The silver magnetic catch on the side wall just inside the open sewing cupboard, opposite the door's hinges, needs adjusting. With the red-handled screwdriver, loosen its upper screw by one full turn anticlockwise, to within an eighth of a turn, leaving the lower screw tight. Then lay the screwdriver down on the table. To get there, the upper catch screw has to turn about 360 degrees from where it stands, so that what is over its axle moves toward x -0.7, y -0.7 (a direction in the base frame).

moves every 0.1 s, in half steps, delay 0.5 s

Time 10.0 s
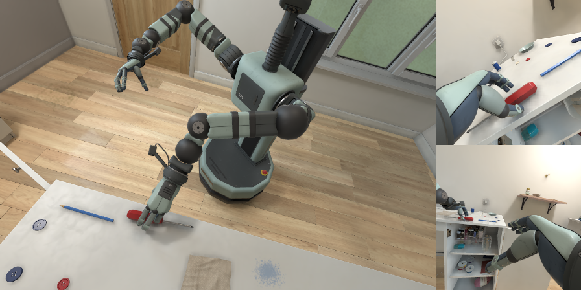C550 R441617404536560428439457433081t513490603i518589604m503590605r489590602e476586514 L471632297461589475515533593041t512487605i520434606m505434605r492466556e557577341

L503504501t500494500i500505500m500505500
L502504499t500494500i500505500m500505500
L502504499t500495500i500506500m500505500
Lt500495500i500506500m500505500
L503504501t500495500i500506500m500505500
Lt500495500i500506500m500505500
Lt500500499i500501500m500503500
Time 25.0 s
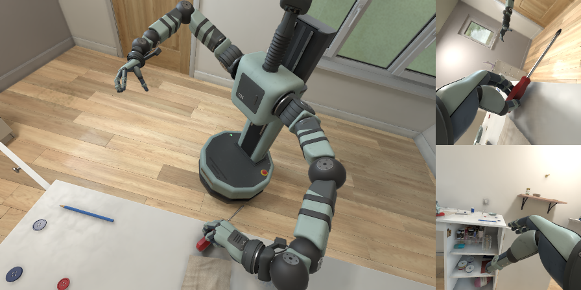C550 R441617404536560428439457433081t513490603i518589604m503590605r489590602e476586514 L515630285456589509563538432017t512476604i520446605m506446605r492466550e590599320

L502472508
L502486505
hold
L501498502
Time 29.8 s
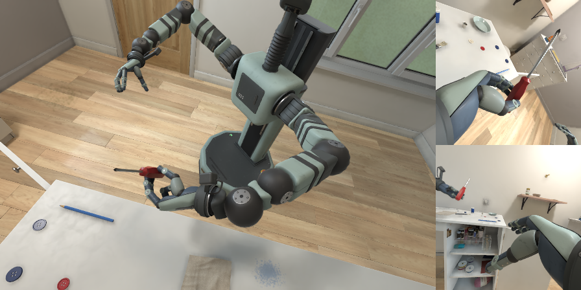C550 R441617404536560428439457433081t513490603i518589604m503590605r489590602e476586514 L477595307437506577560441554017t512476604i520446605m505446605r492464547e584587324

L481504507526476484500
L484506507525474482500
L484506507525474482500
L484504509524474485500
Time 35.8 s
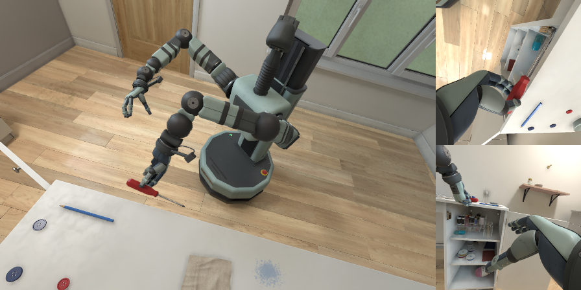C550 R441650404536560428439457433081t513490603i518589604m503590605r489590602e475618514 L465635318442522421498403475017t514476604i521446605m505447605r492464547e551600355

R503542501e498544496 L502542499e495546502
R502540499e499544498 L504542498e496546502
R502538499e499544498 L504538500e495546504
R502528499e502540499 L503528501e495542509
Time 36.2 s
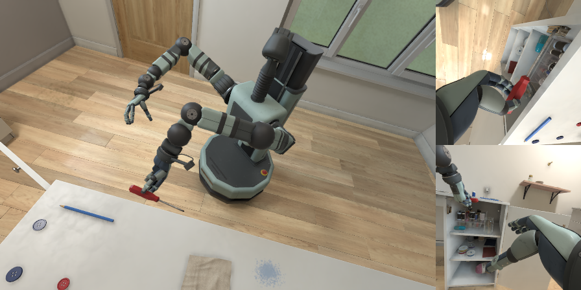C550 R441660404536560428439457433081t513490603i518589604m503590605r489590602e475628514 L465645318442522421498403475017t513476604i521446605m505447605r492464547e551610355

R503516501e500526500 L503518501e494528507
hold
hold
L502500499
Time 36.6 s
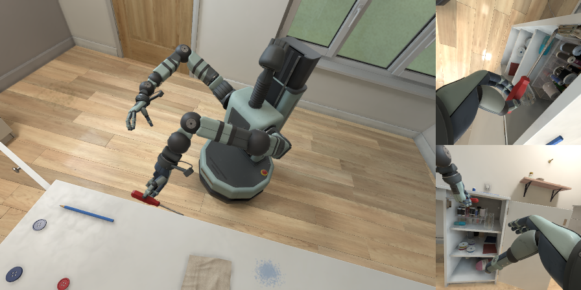C550 R441669404536560428439457433081t513490603i518589604m503590605r489590602e475637514 L465654318442522421498403475017t513476604i521446605m505447605r492464547e551620355

hold
hold
Lt502469486r500503502
hold
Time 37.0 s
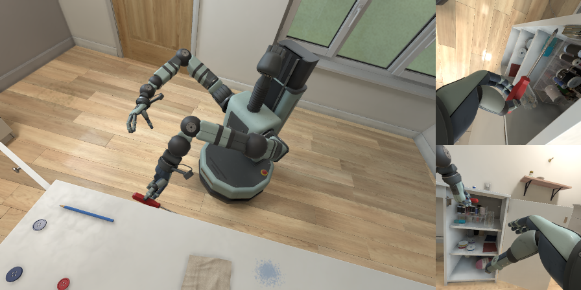C550 R441671404536560428439456433081t513490603i518589604m503590605r489590602e476640514 L465656318442521421498403475017t513476604i521446605m505447605r492464547e551623356

R502500499 Lr500503502
Lr500502501
Lt504469486
hold
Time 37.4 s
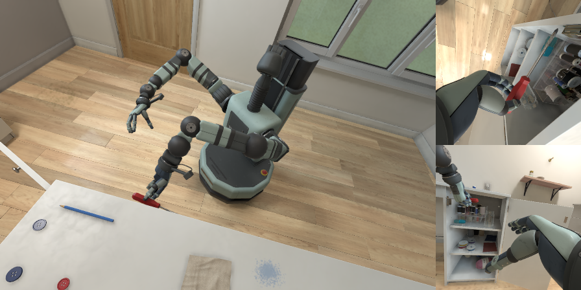C550 R441671404536560428439457433081t513490603i518589604m503590605r489590602e476640514 L465656318442521421498403475017t513476604i521446605m505447605r492465547e551623356

hold
hold
hold
L501498493500498500500
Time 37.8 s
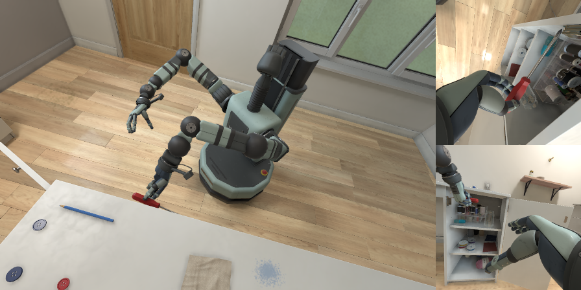C550 R441671404536560428439457433081t513490603i518589604m503590605r489590602e476640514 L465656318442522421498403475017t511476604i521447605m505446605r492468549e551623356

L500498485
L496498471498496501500
L492498459496494502500
L494498452495492502500
L496498453495492502500
L500498462495496502500
L503502472495498502500
L505500482495498502500
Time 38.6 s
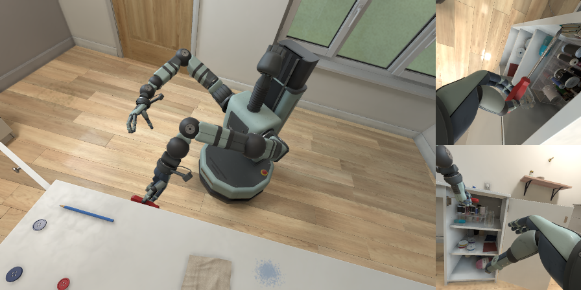C550 R441671404536560428439457433081t513490603i518589604m503590605r489590602e476640514 L464656314444521420498403476017t511476604i521447605m505446605r492468549e548625357

L505500491
hold
hold
hold
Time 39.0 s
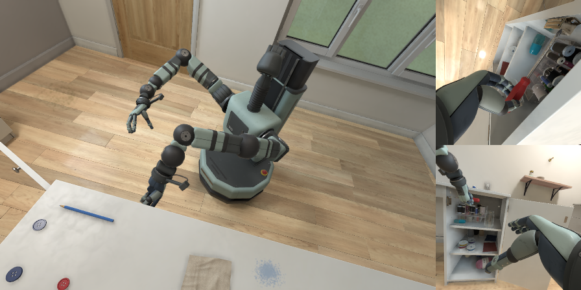C550 R441671404536560428439457433081t513490603i518589604m503590605r489590602e476640514 L463656305447517417501402479017t511476604i521447605m505446605r492468549e545627357

hold
hold
L504500498496500502500
L504502498490498502500
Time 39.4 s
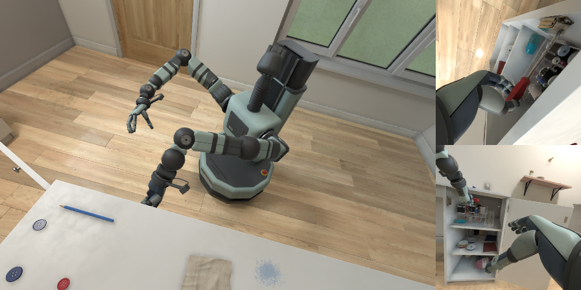C550 R441671404536560428439457433081t513490603i518589604m503590605r489590602e476640514 L463656303448515416502402481017t511476604i521447605m505446605r492468549e546627357

L503504497480498505500
L501504497473498508500
L504504498469500510500
L504504500467500509500
L502504499465500510500
L502504499465500510500e499512487
L504504498465500510500e496520482
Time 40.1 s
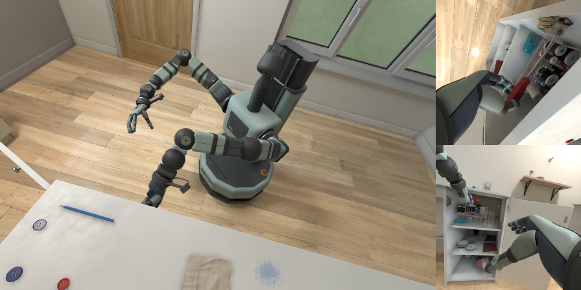C550 R441671404536560428439457433081t513490603i518589604m503590605r489590602e476640514 L463656303448505415504400491017t511476604i521447605m505446605r492468549e548627354

L504504498465500510500e494526483
L502504499465500510500e491530484
L501504497465500510500e491532484
L503504497467500511500e491532484
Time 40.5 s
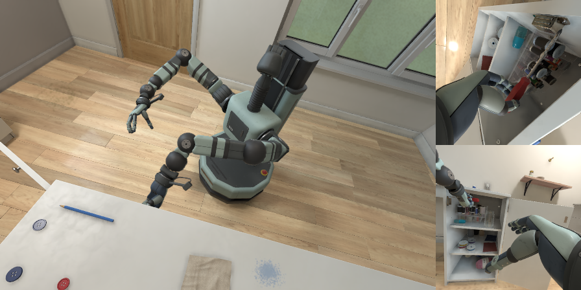C550 R441671404536560428439457433081t513490603i518589604m503590605r489590602e476640514 L463656303449481416511402515017t511476604i521447605m505446605r492468549e550627351

L504504498467502511500e493532484
L503502501467502509500e494532483
L504502500468502508500
L504500498477502506500e497522488
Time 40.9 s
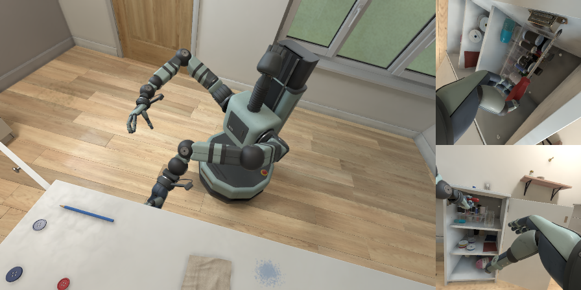C550 R441671404536560428439457433081t513490603i518589604m503590605r489590602e476640514 L463657303451458424518410539017t511476604i521447605m505446605r492468549e549633348

L503500501485502505500
L502500499493500503500
hold
hold
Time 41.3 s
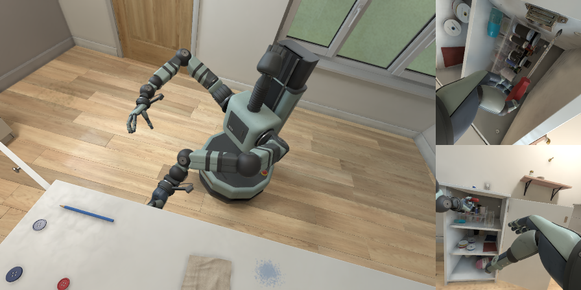C550 R441671404536560428439457433081t513490603i518589604m503590605r489590602e476640514 L464657303454438436524422558017t511476604i521447605m505446605r492468549e548638344

hold
hold
L503500501e504506494
L504500500498500501500e505508491
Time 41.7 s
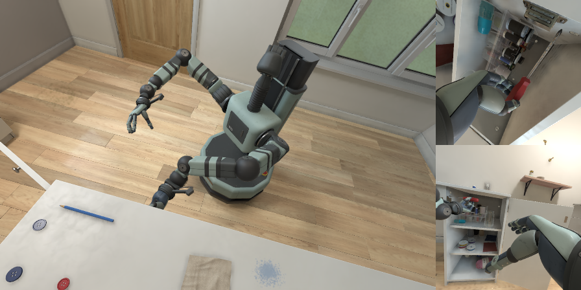C550 R441671404536560428439457433081t513490603i518589604m503590605r489590602e476640514 L464657303456431443527429566017t511476604i521447605m505446605r492468549e548640343

L504504500496502502500e504510489
L504506500e503508492
L504506498496500502500e503512492
L504502500
L504502500498500501500
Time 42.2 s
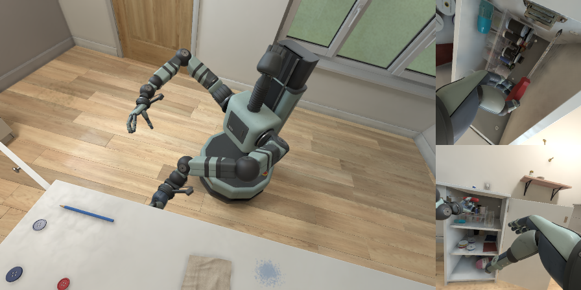C550 R441671404536560428439457433081t513490603i518589604m503590605r489590602e476640514 L464657303456430443527430566017t511476604i521447605m505446605r492468549e548641342

hold
L502498499
hold
hold
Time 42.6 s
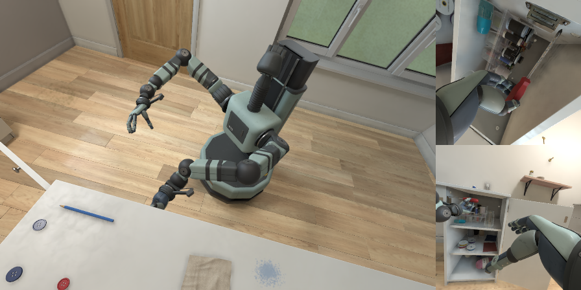C550 R441671404536560428439457433081t513490603i518589604m503590605r489590602e476640514 L464658303456429445528432567017t511476604i521447605m505446605r492468549e549643341

hold
L503498501
Le504506494
L504498500
L508500498e508508490
L507498501e508506490
L508498498e508506490
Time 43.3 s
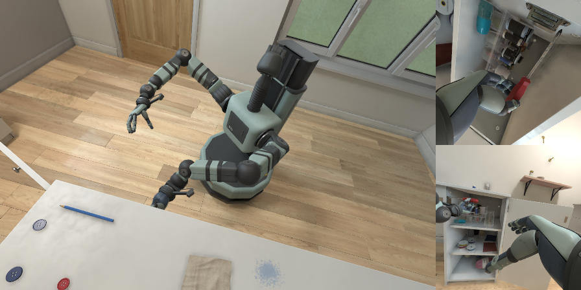C550 R441671404536560428439457433081t513490603i518589604m503590605r489590602e476640514 L464659303456428446528432568017t511476604i521447605m505446605r492468549e549643341

L508498498498500501500e507504492
L508500498495500502500e505502498
L508500498486502504500e500498500
L505500498478502506500e496494506
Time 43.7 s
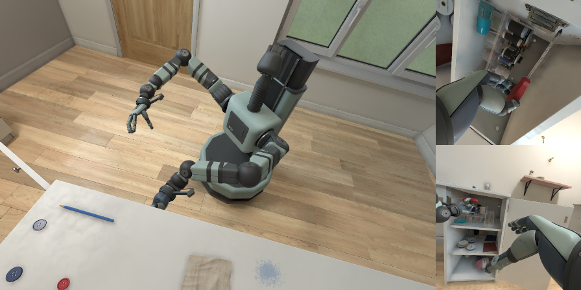C550 R441671404536560428439457433081t513490603i518589604m503590605r489590602e476640514 L465659303456428446528432568017t511476604i521447605m505446605r492468549e551644338

L505500498477502506500
L505500498477502508500
R503498501 L505500498477502508500
R503498501 L505500498477502508500
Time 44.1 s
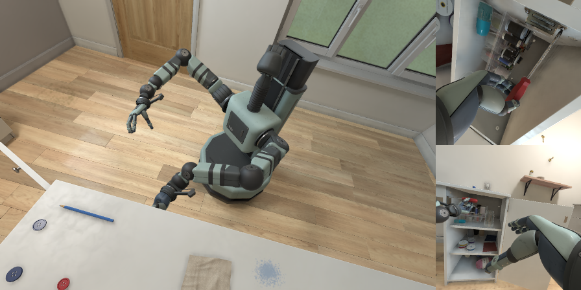C550 R441671404536560428439457433081t513490603i518589604m503590605r489590602e476640514 L466659303457427448529434569017t511475604i520447605m505446605r492468549e552645337

L505498498481502507500
L505498498486502504500
hold
hold
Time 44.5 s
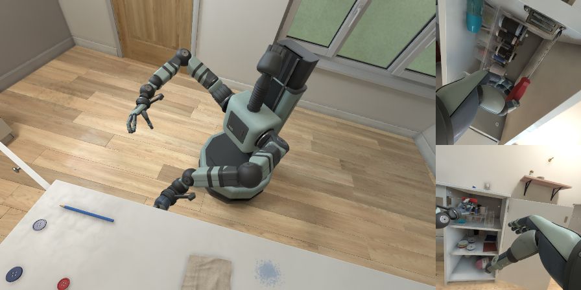C550 R441671404536560428439457433081t513490603i518589604m503590605r489590602e476640514 L466659304459418461533447578017t511475604i520447605m505446605r492468549e549643340

hold
hold
L502496499
L499496498501498502500
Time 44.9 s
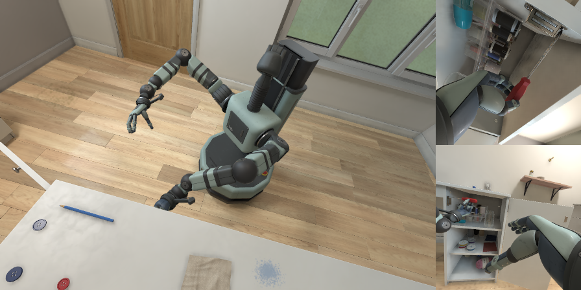C550 R441671404536560428439457433081t513490603i518589604m503590605r489590602e476640514 L466659304462412471536457583017t511475604i520447605m505446605r492468549e546643343

L498496501504498500500
L498496501512498497500
L498496501517498494500
R502498499 L500496500515498495500
L501498502512498497500
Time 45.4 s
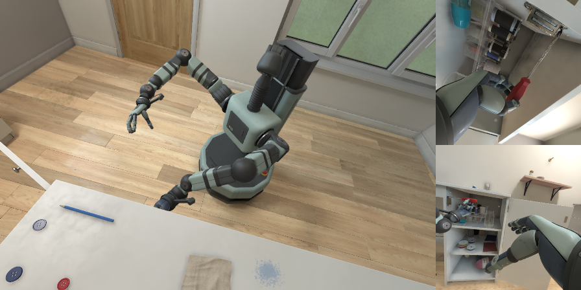C550 R441671404536560428439457433081t513490603i518589604m503590605r489590602e476640514 L466659304462412471536457583017t511476604i520447605m505446605r492468549e546644343

L502498499507500497500
hold
R503498501
hold
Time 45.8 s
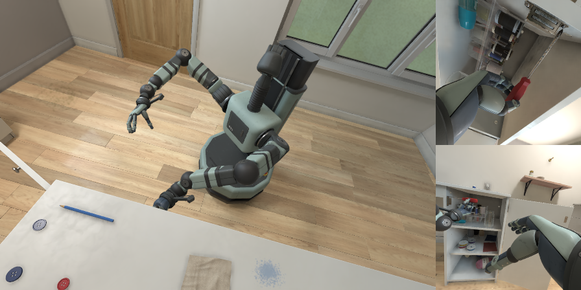C550 R441671404536560428439457433081t513490603i518589604m503590605r489590602e476640514 L465659304460416462533448579017t511476604i521447605m505446605r492468549e549644341

L503498501
hold
hold
hold
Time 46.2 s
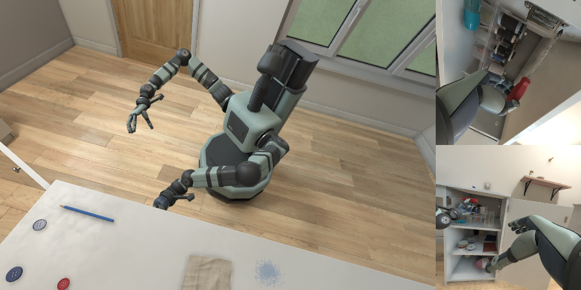C550 R441671404536560428439457433081t513490603i518589604m503590605r489590602e476640514 L465659304459418460532445577017t511476604i521447605m505446605r492468549e550643340

hold
L502500499501500502500
L504500498
hold
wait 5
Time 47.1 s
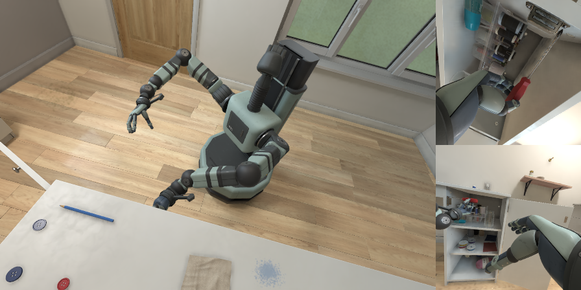C550 R441671404536560428439457433081t513490603i518589604m503590605r489590602e476640514 L465659303459418459533445577017t511476604i521447605m505446605r492468549e550644340

L502498499
hold
L502498499
hold
L504498498
L505498498
L508498498
L508498498498500501500
L508498498495500502500
L507498497489500505500
L505498498483502506500
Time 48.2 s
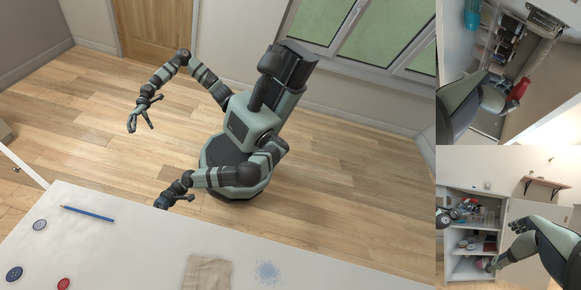C550 R441671404536560428439457433081t513490603i518589604m503590605r489590602e476640514 L466659303459418459533445577017t511476604i521447605m505446605r492468549e550643340

L505500498481502507500
L505500497483502506500
L505500498489500505500
L505498498493500503500
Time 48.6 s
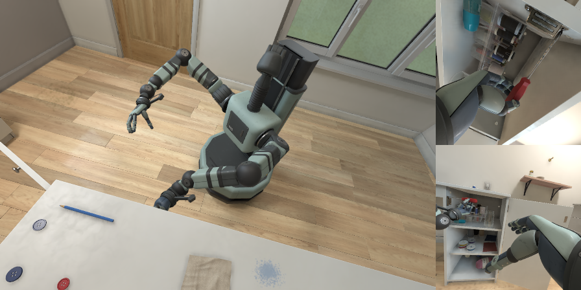C550 R441671405536560428439457433081t513490603i518589604m503590605r489590602e476640514 L466659303460416463534449579017t510475604i520447605m505446605r492468549e549643340

hold
hold
hold
L505496498504498498500
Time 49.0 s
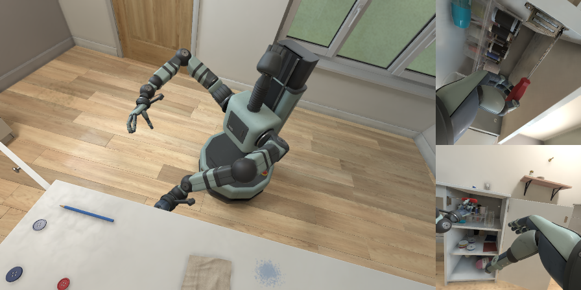C550 R441671404536560428439457433081t513490603i518589604m503590605r489590602e476640514 L466659303463411473537459583017t510475604i520447605m505446605r492468549e546643343

L505496498510498498500
L508496498515496495500
L506498499519496493500
L505496498521496493500
L505496498522496494500
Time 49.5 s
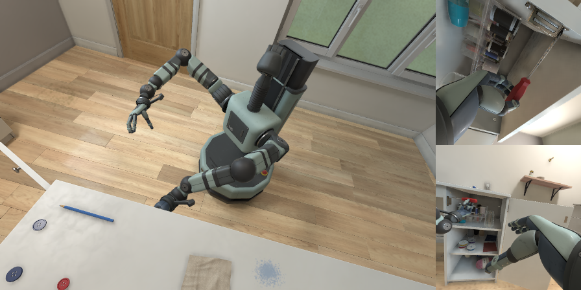C550 R441671404536560428439457433081t513490603i518589604m503590605r489590602e476640514 L466659303463411474538460584017t510475604i520447605m505446605r492468549e546644343

L504496498522496494500
L505496498521496493500
L505496498517498494500
L505496498512498497500
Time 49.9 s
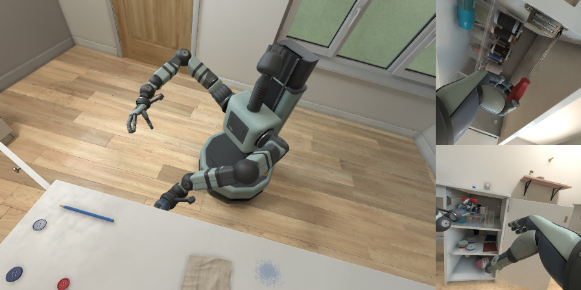C550 R441671404536560428439457433081t513490603i518589604m503590605r489590602e476640514 L466659303460416463534449579017t511475604i520447605m505446605r492468549e550643340

L505498498504500498500
L505500498496500502500
L504500498488500503500
L504500498483500506500
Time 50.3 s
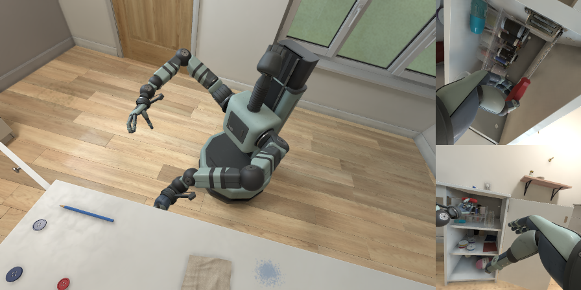C550 R441671404536560428439457433081t513490603i518589604m503590605r489590602e476640514 L466659303457425450530436571017t510475604i520447605m505446605r492468549e554646335

L504500500481502507500
L504500500481502507500
L504500498483502506500
L505498498483502506500
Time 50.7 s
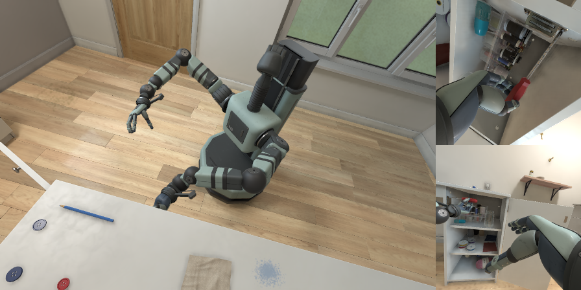C550 R441671404536560428439457433081t513490603i518589604m503590605r489590602e476640514 L466659303457425449530435570017t510475604i520447605m505446605r492468549e554645336

L505498498481502506500
L504500498481502506500
L504500498485500505500
L504498500491500504500
